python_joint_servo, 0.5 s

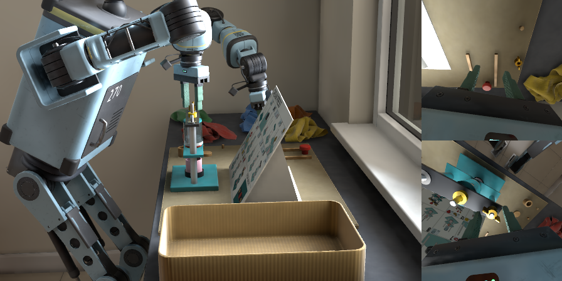R joints 136 1 -99 112 106 -75 51, 313 64 232, 0 0 -100, -83 56 0, 47. L joints 128 55 -121 110 -100 63 -123, 501 301 113, 17 1 -98, 0 100 1, 51. Torso joints 418. Base. Camera 784 -1714 654, -22 93 -28, 98 22 -3
right.servo_j([2.370, 0.022, -1.729, 1.962, 1.853, -1.304, 0.891])
right.gripper.move(0.047)
left.servo_j([2.233, 0.959, -2.110, 1.924, -1.738, 1.100, -2.140])
left.gripper.move(0.051)
torso.move(0.418)
base.move(0.000, 0.000, 0.000)

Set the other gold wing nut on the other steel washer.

right.servo_j([2.414, 0.133, -1.663, 2.003, 1.921, -1.376, 0.835])
left.servo_j([2.203, 0.977, -2.087, 1.887, -1.733, 1.128, -1.836])
